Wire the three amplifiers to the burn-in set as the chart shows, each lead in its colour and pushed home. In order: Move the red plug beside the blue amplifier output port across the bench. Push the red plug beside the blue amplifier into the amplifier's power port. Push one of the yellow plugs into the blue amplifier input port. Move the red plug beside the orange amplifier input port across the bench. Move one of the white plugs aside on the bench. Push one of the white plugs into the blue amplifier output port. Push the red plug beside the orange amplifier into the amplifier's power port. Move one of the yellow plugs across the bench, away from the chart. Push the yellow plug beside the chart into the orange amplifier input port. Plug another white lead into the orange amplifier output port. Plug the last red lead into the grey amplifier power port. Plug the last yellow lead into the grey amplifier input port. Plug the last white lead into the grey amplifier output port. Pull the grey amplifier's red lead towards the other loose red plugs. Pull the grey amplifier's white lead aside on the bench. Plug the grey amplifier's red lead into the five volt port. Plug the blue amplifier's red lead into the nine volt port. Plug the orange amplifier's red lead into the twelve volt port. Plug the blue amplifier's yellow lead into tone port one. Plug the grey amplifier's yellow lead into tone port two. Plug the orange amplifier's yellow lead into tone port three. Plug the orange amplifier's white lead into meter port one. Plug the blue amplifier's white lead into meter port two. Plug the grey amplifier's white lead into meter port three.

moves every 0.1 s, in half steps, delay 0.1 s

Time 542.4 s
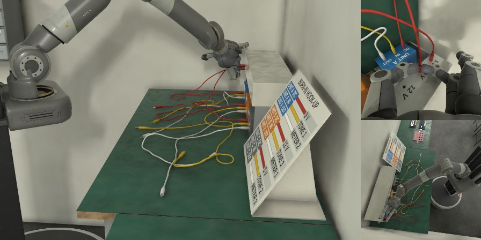C521 R564605683550559563510424564003t500484659i530595677m500511661r470607671e450513609

R519498494
hold
R508500496
R498500499
hold
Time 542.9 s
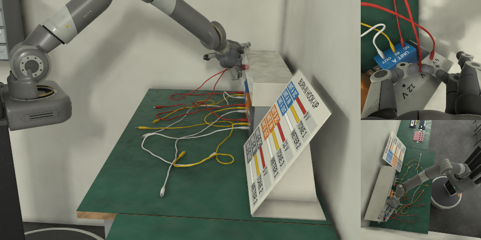C521 R565605683550559563510424564003t500484659i530595677m500511661r470607671e451514609

hold
Rt500514492m500479486
Rt500505497m500492496r500501500
Rt500499500m500501500
Rt500498500m500502500
Rt500496500m500504500r500500501
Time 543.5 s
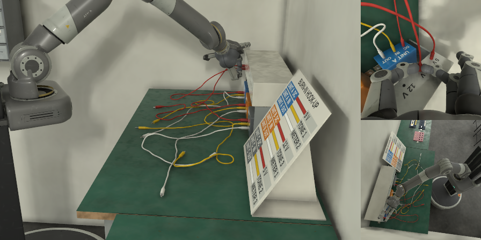C521 R565605683550559563510424564004t500484659i530595677m500511661r470606671e451514609

Rt500495500m500505500r500499501
Ri500515492m500507499r500508494
Rt500498499i500522487m500504499r500507495
Rt500500499i500522486r500514489
Ri500514490
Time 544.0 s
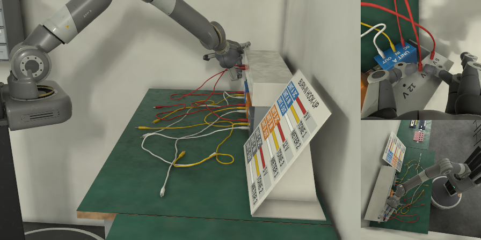C521 R565605683550559563510424564015t500479659i530607670m500518660r470610669e451514609

Ri500509493r500508494
Ri500505495r500505496
R497500500i500503497r500505496
R488496496i500503497r500505495
R476490492
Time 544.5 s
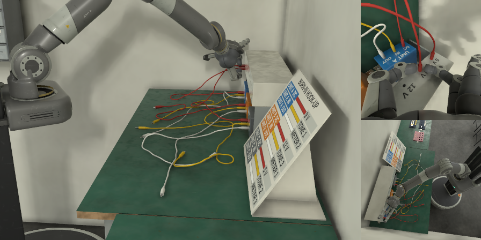C521 R565605683550559563510424564015t500479658i530621661m500518660r470620661e450513609

R462486491r500504496
R446486495497500500500i500505496e462460497
R428486499489500502500r500505496e444454508
R415484506480500503500i500503497r500505496
R417488507479506504500
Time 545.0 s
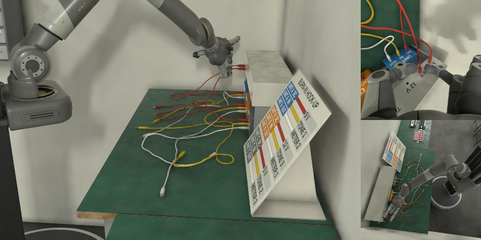C521 R552602681550561561510426566015t500480658i530624658m500518660r470621660e441504607

R424492505479512504500
R438498503482516504500
R460502500488520503500e447484538
R478508496492522504500e460494540
R485512494493522502500
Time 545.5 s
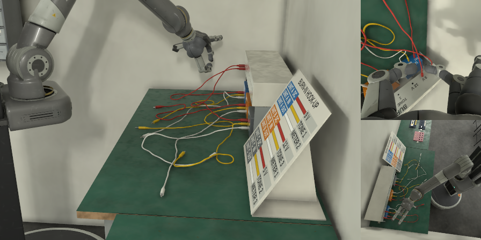C521 R533600682554571545520437575015t500480658i530625657m500518660r470623658e423495614

R481512496494522501500
R482510497494524501500
R484508495493524502500e441522575
R482510497493524502500e440528573
R482510494494526501500e438536576
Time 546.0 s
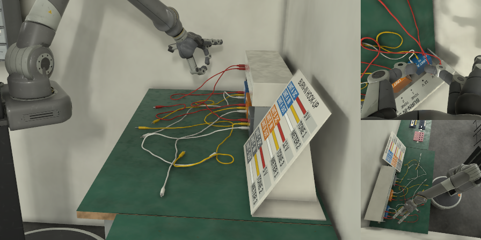C521 R529603680560574529538442572015t500480658i530625657m500518660r470623658e410497630

R482508497494526501500e439540574
R481510496493528502500e441548575
R473516492491538506500e431570588
R466518492490550507500e430586593
R460520493490558507500e445594583
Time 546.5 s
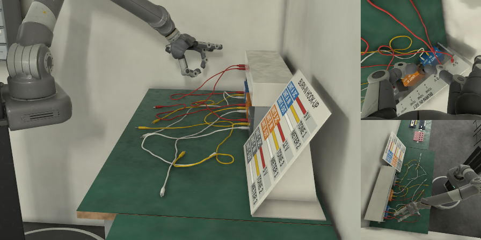C521 R523606677563578507559447561015t500480658i530625657m500518660r470623658e394509650

R460522487488562509500
R459524484490562510500
R458524489493562512500
R461524486495562514500
R462526484495562514500
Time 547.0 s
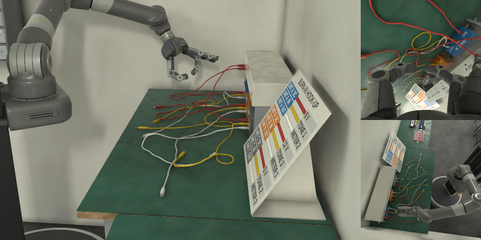C521 R511612673548582469588457521015t500480658i530625657m500518660r470623658e386533667

R462528484496562515500
R460528483500562517500
R462528481502562517500
R464528481504562515500
R464530481505562516500e563524493
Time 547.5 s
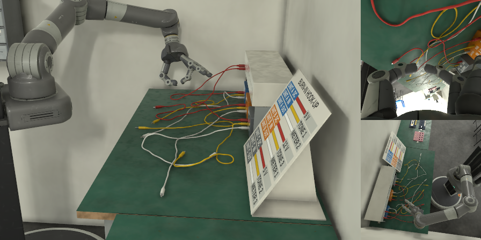C521 R500619668512586450589468467015t500480658i530625657m500518660r470623658e399544670

R464532481508560516500
R466532479509560514500
R466532479512560514500
R470530480512554511500
R475526484510546510500
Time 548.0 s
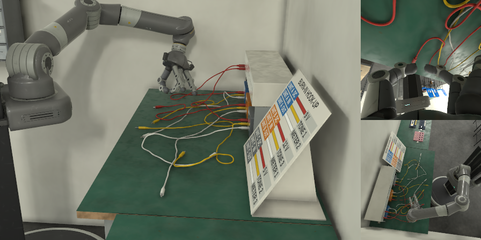C521 R489627663475588461559482421015t500480658i530625657m500518660r470623658e412547668

R480520487508536509500e515508496
R484516491506526505500e507508500
R490510493503516502500
R494504495502510501500
hold
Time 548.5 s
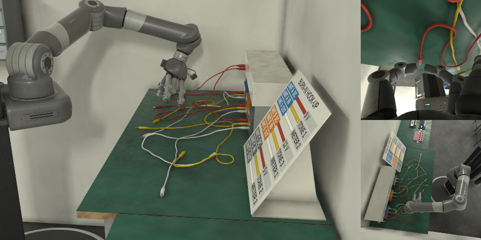C521 R483632660460589477532490406015t500480658i530625657m500518660r470623658e415548667

hold
hold
hold
hold
R498508499
R500516497
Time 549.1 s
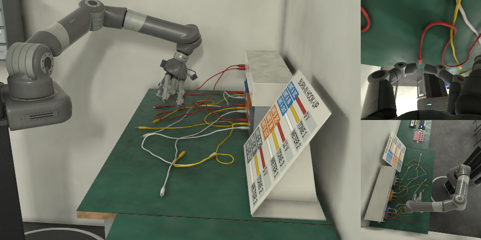C521 R483632660459589478531491405015t500480658i530625657m500518660r470623658e416548667

R500522497
R498524496
R498522499
R500518500
R500512500
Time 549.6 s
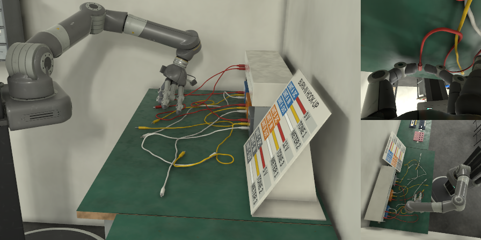C521 R483639659459589478531491405015t500480658i530625657m500518660r470623658e416552668

R498508499
hold
R500504500
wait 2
R500504500500500500500t500504501m500495500
hold
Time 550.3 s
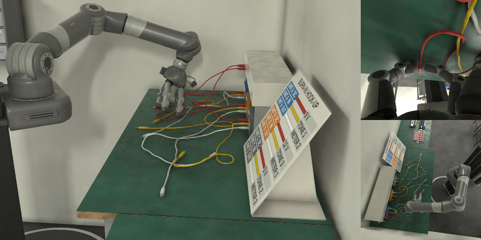C521 R483640659459589478531491405014t500480657i530625656m500518660r470623658e416552668

Rm500495500
R501504496t500504501m500495500
Rm500495500
Rt500504501m500498500
Rt500502499i500499501m500494497r500501499
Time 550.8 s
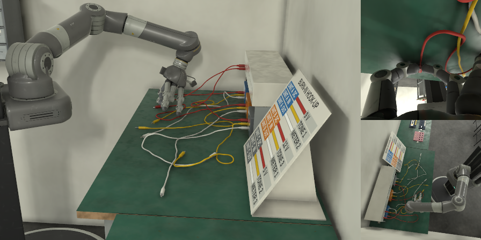C521 R483640660459589479531491405004t500484658i530625656m500511661r470623658e416552668

Rt500509495i500493506m500484490r500498502
Rt500515491m500475483r500494505
Rt500517489i500493506m500473480r500491507
R500502497i500492506r500491507
R501500498i500492506r500494504
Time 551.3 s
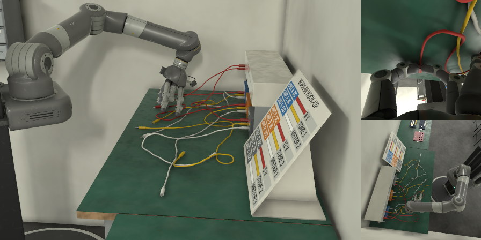C521 R483639660460589479531491405004t500484658i530620661m500511661r470613667e416552668

R506494499i500492506m500473481r500498502
R510486503t500518488i500492506
R512482504i500492505m500473481r500501499
R510480503t500517489i500492505m500474482r500499501
R508482503t500514492i500492505m500479487r500495503
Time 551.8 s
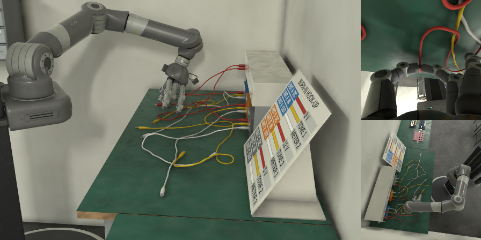C521 R485636660459589478530491405003t500484659i530609669m500510661r470608670e417551667

R506486502t500510494i500492505m500484491r500494504
R504490501i500492504m500486492r500497502
Ri500494503
Ri500496502r500503498
Ri500496501
hold
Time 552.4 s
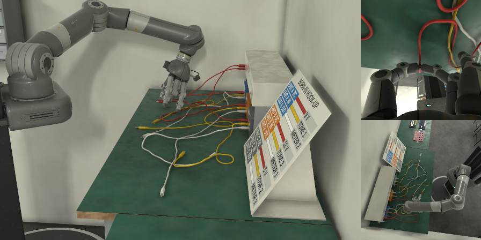C521 R486634660459589478531491405003t500484659i530597676m500510661r470604673e419549666

hold
R500496500500492500500
R502490501498484499500
R502484504495474496500
R502480504494466495500e472498511
R503474502492456494500
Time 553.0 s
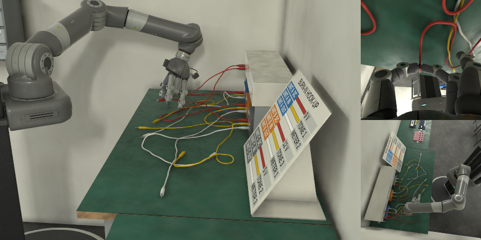C521 R487632661463589472542489410003t500484659i530594676m500510661r470604673e417548666

R506470502490448493500r500504498
R510466500490442490500m500484490
R514462498491438488500t500512492m500482488
R518460499492436487500t500514491m500479486r500499500
R522462497494434485500t500515490m500477484r500497501e418476506
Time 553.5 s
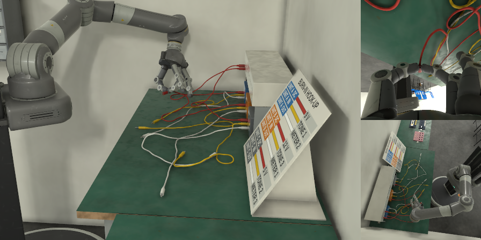C521 R490623660490588453579478442003t500484659i530594676m500510661r470607671e403543669

R528462496496434485500t500517489m500475482r500496502e420472500
R532462497499436484500t500518488m500473480r500494503
R538460496500436483500r500494503
R543462500502436484500
R546462505504436485500t500518487r500496502
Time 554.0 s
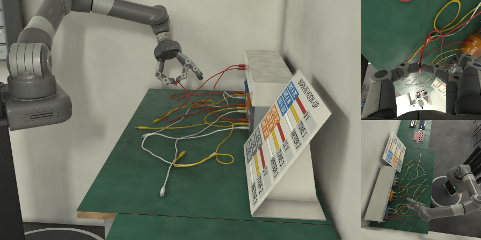C521 R499612660531585458594465499003t500484659i530594676m500510661r470600674e383533667

R550462507506434485500
R550464510509434484500r500497501e504410435
R550464513510436487500e524412428
R549466514510440490500e544414418
R548470516512444491500e564414405
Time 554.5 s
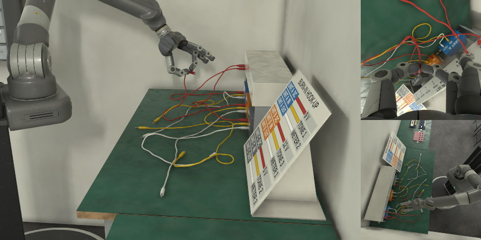C521 R513602663558581492572453551003t500484659i530594676m500510661r470595676e383510652

R542472514512452491500e570424400
R533474512510462493500e567442405
R529478512508466496500e565458414
R529480512510468497500e563468423
R532480511511468498500e560478430
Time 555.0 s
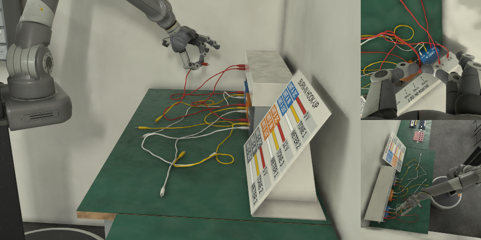C521 R524595669560577524542445573003t500484659i530594676m500510661r470595676e400494629

R533476512511466498500e557490445
R536476512511466498500e551502466
R542474511514468498500e552510481
R569470502521478496500e562518487
R593472490529492494500e575528487
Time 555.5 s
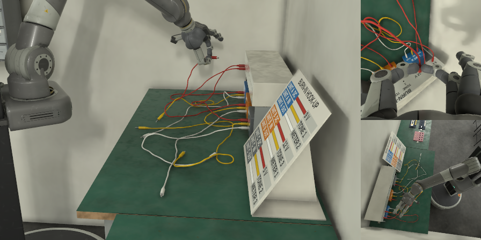C521 R533590673550573547517438577003t500484659i530594676m500510661r470595676e414492618

R590502487534498495500e582538487
R571538489532500494500e582546491
R549560492524500495500
R530568493515500496500
R515560496510502497500
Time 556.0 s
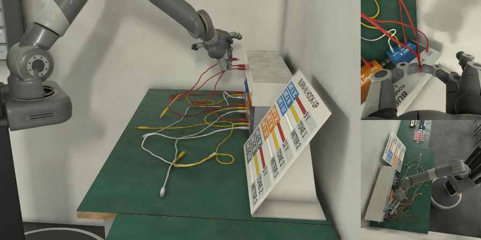C521 R553594671550557565511421560003t500484659i530594676m500510661r470595676e435503617

R507548498
R504530498t500517488m500475482r500499501
R501516498t500514491i500497502m500479487r500496502
R500506500t500511493i500495502m500485491r500495502
R500502500t500510494i500498501m500486492r500497501
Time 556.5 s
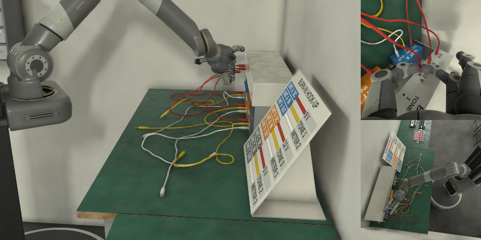C521 R556605670552553567511418557003t500484659i530594676m500510661r470594677e441509618

Ri500501500r500501499
Ri500503499
hold
hold
hold
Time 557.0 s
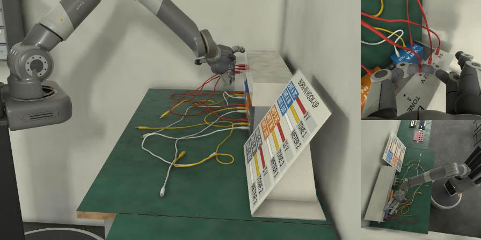C521 R556605670552553567511418557003t500484660i530593677m500510661r470593677e441509618

Ri500501500r500502500
hold
hold
hold
R504498498
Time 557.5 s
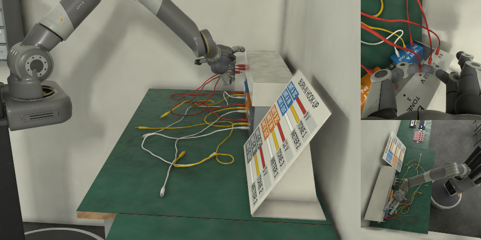C521 R556605670552553567511418557003t500484660i530595677m500510661r470595677e441509618

R507496498
R508496496
R508496499
R508496499
R508498499
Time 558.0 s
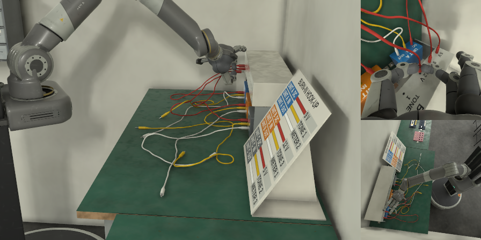C521 R558604670552553567511418557003t500484660i530595677m500510661r470595677e442510618

R508502499
R507502500
R506502502
R504500501
R506500499
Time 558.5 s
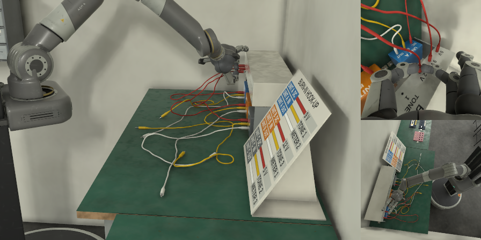C521 R560605670552553567511418557003t500484660i530595677m500510661r470595677e443511618

R506500499
R506500499t500511493m500485490
R507498498t500512492m500482489
R507498498t500514491m500480487
R507498498t500516490m500477485
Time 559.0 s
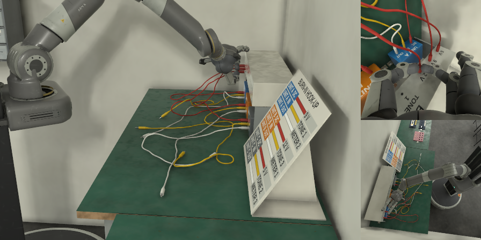C521 R560605670551553567511418557003t500484659i530595677m500510661r470595677e444511618

Rt500517488m500475482
Rt500519487m500473480
hold
hold
hold
R512498497
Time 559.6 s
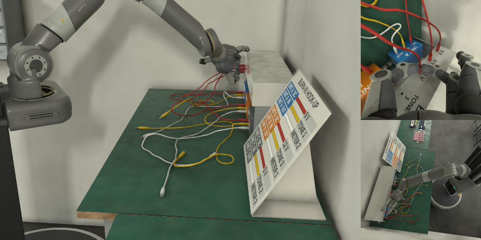C521 R561605670551553567511418557003t500484659i530595677m500510661r470595677e444512618

R515498496
R516498495
R520498493
R525498494
R521498496
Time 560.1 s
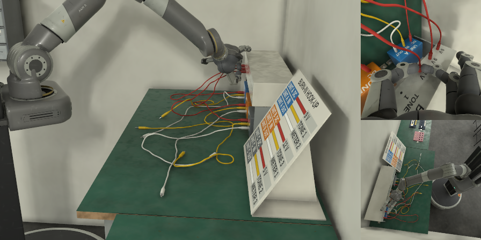C521 R562605669551554567511418557003t500484659i530595677m500510661r470595677e445513618

hold
R515498496
R507498498
R500498500
hold
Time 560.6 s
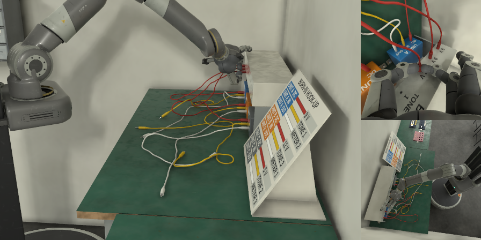C521 R563605669551553567511418557003t500484660i530595677m500510661r470595677e445513618

hold
R500500500
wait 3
Rt500516489m500476484
Rt500507496m500489494
Rt500499500m500501500
Rt500498500m500502500
Rt500496500m500504500
Rt500495500m500505500
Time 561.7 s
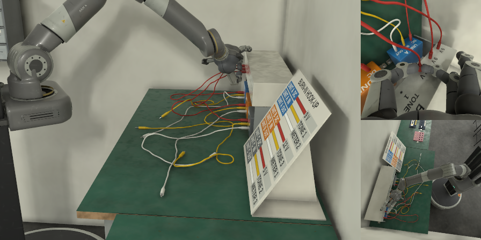C521 R563605669552553567511418557005t500483659i530595677m500511661r470595677e445513618

Rt500494499i500512493m500507500r500512493
Rt500498499i500517491r500517491
Rt500500499i500519488r500519489
Rt500502499i500516489m500501499r500515489
Ri500513490
